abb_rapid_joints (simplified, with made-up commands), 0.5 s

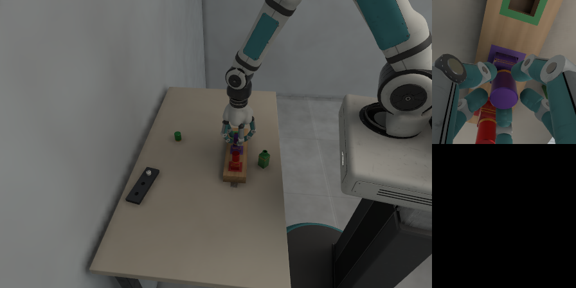R joints 9 31 124 -1 25 -161, 474 -67 98, 0 0 -100, -89 46 0, 35, tips 0 -25 147, 24 -8 146, 15 21 147, -15 21 147, -24 -8 147. Torso joints 804. Base. Camera 322 670 771, 22 -69 -68, -96 -29 -2
MoveAbsJ [9.2,31.3,124.2,-0.5,24.6,-161.1], v10, fine, tool0;
g_MoveTo 35.3;
Set_thumb [0.0,-25.4,146.9];
Set_index [24.2,-7.9,146.3];
Set_middle [15.1,20.8,146.5];
Set_ring [-15.2,20.9,146.6];
Set_little [-24.2,-8.2,146.5];
Set_torso [804.0];
Set_base [0.0,0.0,0.0];

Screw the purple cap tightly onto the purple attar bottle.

MoveAbsJ [9.2,31.3,124.3,-0.6,24.5,-161.9], v10, fine, tool0;
g_MoveTo 21.6;
Set_thumb [0.0,-16.5,146.9];
Set_index [18.7,-6.4,146.4];
Set_middle [11.1,15.3,146.7];
Set_ring [-11.2,15.4,146.8];
Set_little [-17.7,-5.4,146.6];
